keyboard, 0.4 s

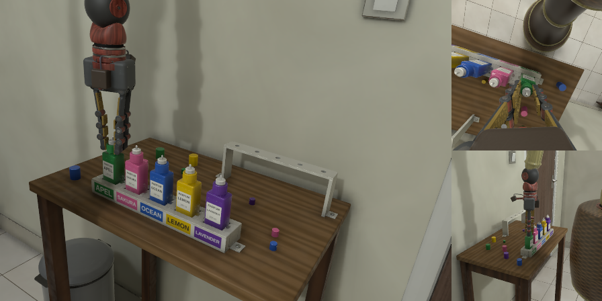R -222 304 749, 0 100 1, -98 0 19, 25. Base. Camera 433, 3 38 93, 100 -9 0

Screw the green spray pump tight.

> e15 z11
